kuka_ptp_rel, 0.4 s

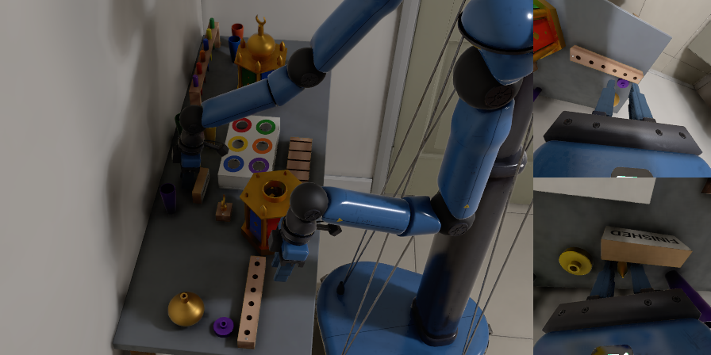R joints 3 29 40 1 -60 -4, 615 -246 18, 18 0 -98, 0 100 0, 31. L joints -1 -7 120 0 -99 -3, 431 213 187, 24 0 -97, 6 100 2, 27. Torso joints 815. Base. Camera 592 1054 1404, -11 -67 -73, -99 16 0

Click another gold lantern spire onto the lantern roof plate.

R: PTP_REL {A1 0.00, A2 0.24, A3 -0.44, A4 0.01, A5 0.10, A6 -0.01}
R: GRIP(0.0)
